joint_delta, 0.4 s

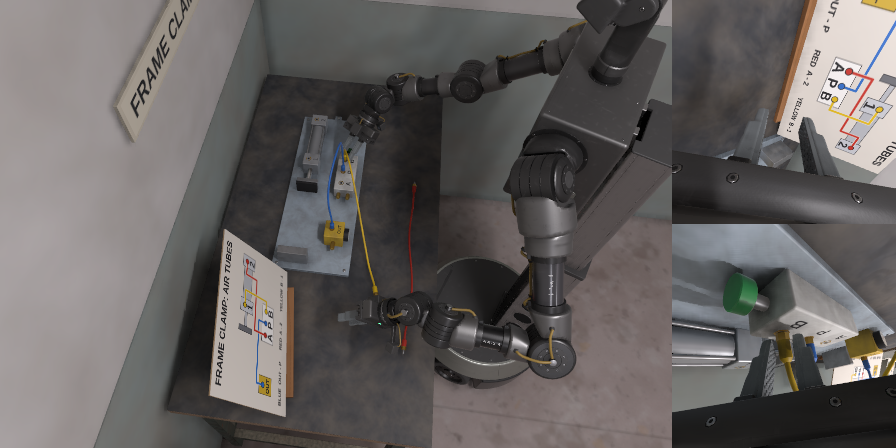R joints 46 -9 0 24 -52 -41 -27, 640 41 79, 16 69 -70, -98 22 0, 20. L joints -38 29 34 119 -28 -38 -27, 334 565 138, 70 27 -66, 55 38 74, 34. Torso joints 891. Base. Camera 118 996 1389, 27 -45 -85, -86 -51 0

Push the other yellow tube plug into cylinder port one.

R473518506573442475554516 L500499500501501499499500 B500500500
